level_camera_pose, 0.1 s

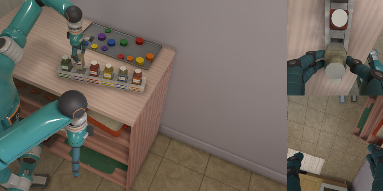R -133 797 441, 0 100 0, 5 0 100, 126, tips 0 -75 146, 12 74 147, -12 74 147. L -242 934 1032, -1 100 0, -18 0 -98, 37, tips 0 28 145, 12 -27 146, -12 -27 146. Base. Camera 1947, 6 76 65, 100 -8 0
R467699360500600500505500600126t500500500i500500500m500500500 L440734508499600500482500402037t500500500i500500500m500500500 B500500500

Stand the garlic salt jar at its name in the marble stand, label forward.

L440735508500600500482500402023t500478493i500517495m500518495
